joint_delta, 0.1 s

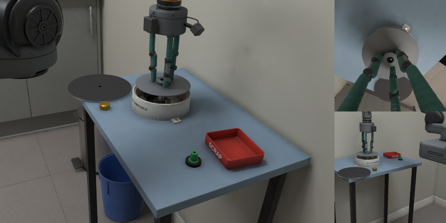R joints 9 -40 49 78 -17 63 -152, 602 200 91, 0 0 -100, -26 -97 0, 43. Torso joints 758. Camera 161 -579 477, 45 75 -48, 88 -48 7

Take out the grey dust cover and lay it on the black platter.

R489496470505490530506490
